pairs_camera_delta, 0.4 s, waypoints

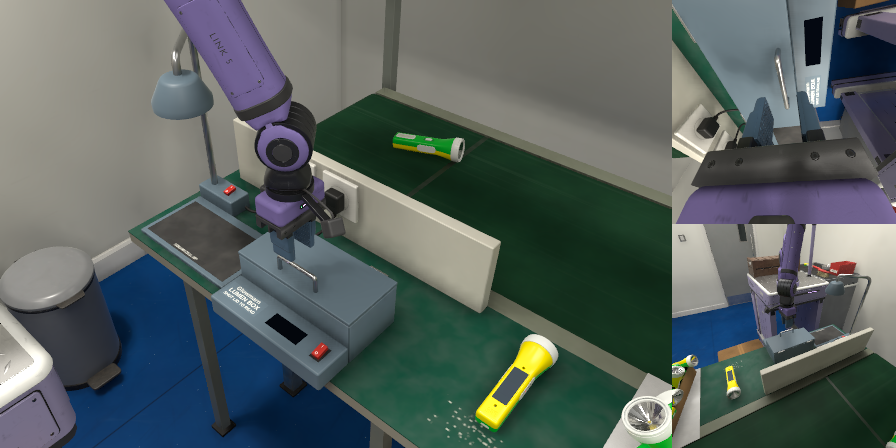R -65 29 931, 1 77 64, -65 49 -58, 32. Camera 1529, -1 -78 -63

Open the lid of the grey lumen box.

position x=-3 y=+37 z=+32 rotation rx=+0.0 ry=+0.3 rz=+0.4
